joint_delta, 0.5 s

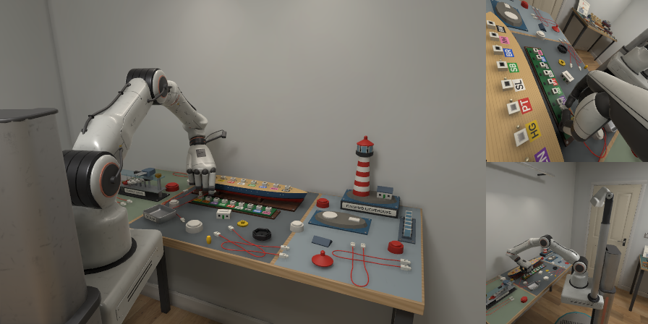R joints 6 56 64 -53 114 123, 632 -137 35, 2 -3 -100, -95 -32 -1, 0, tips 24 52 154, 26 79 157, 9 64 89, -14 61 79, -31 60 72. Torso joints 554. Base. Camera -574 -410 534, 95 11 -29, 11 -99 -2

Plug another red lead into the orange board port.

R496516498503478526500t501505498i501494497m500499500r500500500l501500500 B500500500
